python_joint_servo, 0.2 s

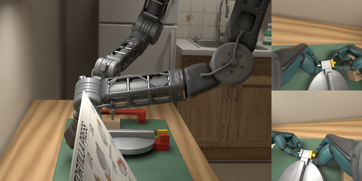R joints -1 29 -45 99 14 -39 88, 392 -39 48, -5 72 -69, 88 -30 -37, 10, tips 14 28 124, 15 62 125, 7 44 68, -10 40 60. L joints 16 14 -34 72 54 -71 26, 418 36 49, -65 -49 -58, -74 24 62, 6, tips 15 -31 124, 16 -60 125, 7 -44 65, -10 -42 57. Torso joints 679. Base. Camera 742 1114 496, -38 -89 -25, -92 38 4
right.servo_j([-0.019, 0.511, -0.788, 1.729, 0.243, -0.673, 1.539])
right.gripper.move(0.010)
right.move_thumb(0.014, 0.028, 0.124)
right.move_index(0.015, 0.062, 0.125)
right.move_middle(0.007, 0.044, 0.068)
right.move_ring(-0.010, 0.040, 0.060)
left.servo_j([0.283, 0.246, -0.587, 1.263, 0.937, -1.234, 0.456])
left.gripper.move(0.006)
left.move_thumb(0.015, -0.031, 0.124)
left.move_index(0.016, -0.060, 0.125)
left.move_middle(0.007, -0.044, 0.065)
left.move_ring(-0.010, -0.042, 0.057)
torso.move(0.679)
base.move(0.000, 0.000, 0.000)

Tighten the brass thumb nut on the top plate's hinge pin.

right.servo_j([0.128, 0.525, -0.816, 1.625, 0.723, -0.827, 1.398])
right.gripper.move(0.000)
right.move_thumb(0.017, 0.047, 0.118)
right.move_index(0.018, 0.044, 0.119)
right.move_middle(0.007, 0.044, 0.065)
right.move_ring(-0.010, 0.041, 0.057)
left.servo_j([0.113, 0.312, -0.543, 1.444, 0.942, -0.959, 0.282])
left.gripper.move(0.000)
left.move_thumb(0.017, -0.052, 0.117)
left.move_index(0.019, -0.041, 0.118)
left.move_middle(0.007, -0.044, 0.063)
left.move_ring(-0.010, -0.042, 0.056)
